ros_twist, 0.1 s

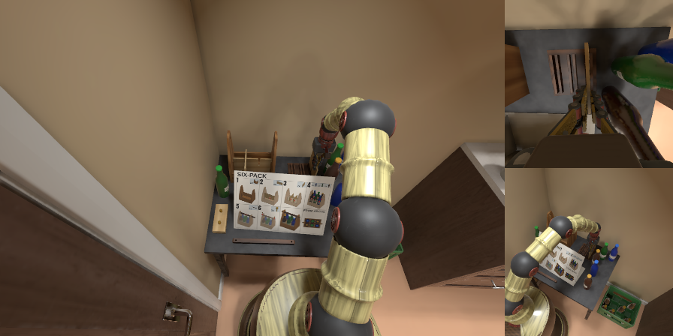R 669 -269 888, 0 0 -100, -19 -98 0, 5. Base. Camera 55 174 1764, 59 -11 -80, -18 -98 0

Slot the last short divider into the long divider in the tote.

twist: {linear: {x: 0.007, y: 0.039, z: 0.218}, angular: {x: 0.00, y: 0.00, z: 0.00}}
gripper: {position: 0.000}
cmd_vel: {linear: {x: 0.000, y: 0.000}, angular: {z: 0.00}}
